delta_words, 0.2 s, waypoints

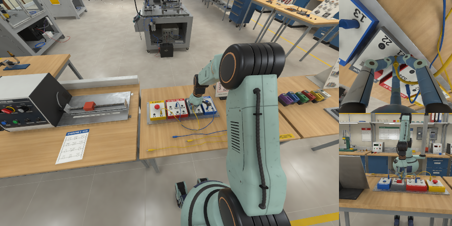R 173 648 506, 0 100 2, -93 1 -38, 6, tips 0 -10 146, 10 5 145, -10 7 146. Base. Camera 715, 0 81 59, 100 0 0

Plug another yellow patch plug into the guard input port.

R down 4 near 1 tipnear 1 close 1t500511493i485492491m516489489 B500500500
